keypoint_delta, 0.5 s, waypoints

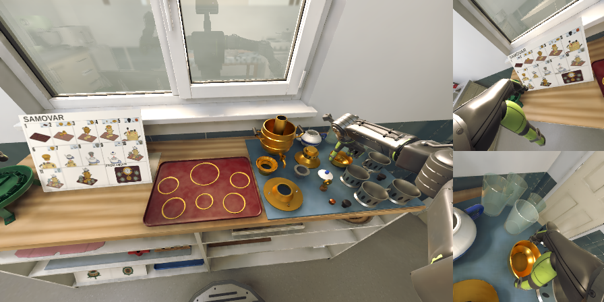R 519 495 504, 0 100 -1, 98 0 22, 82, tips 15 0 125, 24 97 125, 6 97 125, -9 39 59, -21 39 54. L -469 238 192, 0 100 -1, 56 -1 -83, 96, tips 15 12 123, 21 -106 124, 4 -106 125, -13 -107 122, -28 -104 102. Base. Head -6 42. Camera 543, 0 67 74, 100 0 0

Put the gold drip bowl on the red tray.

R469430491517499496485499503t501533498i499483501m500483499r499502497l500501499 L500500500500500500500500500 B500500500
